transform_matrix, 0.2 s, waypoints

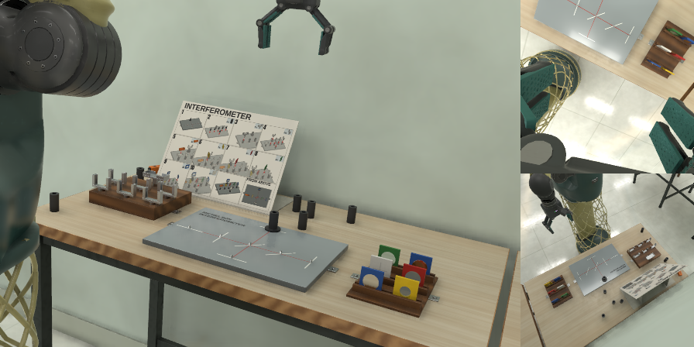R 494 -467 501, 0 0 -100, 0 -100 0, 112. Base. Camera -708 -733 590, 93 24 -28, 27 -96 9
matrix: 1.000 0.000 0.005 0.494 0.000 -1.000 0.001 -0.467 0.005 -0.001 -1.000 0.501; gripper: 0.112
base: 0.000 0.000 0.000

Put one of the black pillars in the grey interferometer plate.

matrix: 1.000 0.000 0.000 0.499 0.000 -1.000 0.000 -0.467 0.000 0.000 -1.000 0.500
base: 0.035 0.000 0.000
